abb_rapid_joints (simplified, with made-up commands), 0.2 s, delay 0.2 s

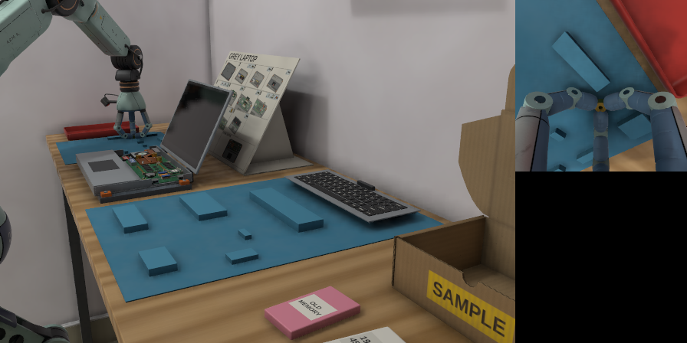R joints -43 43 76 -9 55 27, 422 407 0, 0 -1 -100, 94 34 0, 10, tips 0 -14 132, 11 6 132, -11 6 132. Torso joints 210. Base. Camera 99 -1183 345, 41 87 -28, 90 -43 -2
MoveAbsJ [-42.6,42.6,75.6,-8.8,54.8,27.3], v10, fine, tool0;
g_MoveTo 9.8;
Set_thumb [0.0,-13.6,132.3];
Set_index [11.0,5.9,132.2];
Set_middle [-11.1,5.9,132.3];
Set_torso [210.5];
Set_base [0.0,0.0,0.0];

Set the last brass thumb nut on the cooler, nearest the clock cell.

MoveAbsJ [-42.6,42.2,75.8,-8.8,55.0,27.2], v20, fine, tool0;
g_MoveTo 0.0;
Set_thumb [0.0,-12.2,131.4];
Set_index [6.6,3.6,129.6];
Set_middle [-6.6,3.6,129.7];
Set_base [0.1,-0.1,0.0];
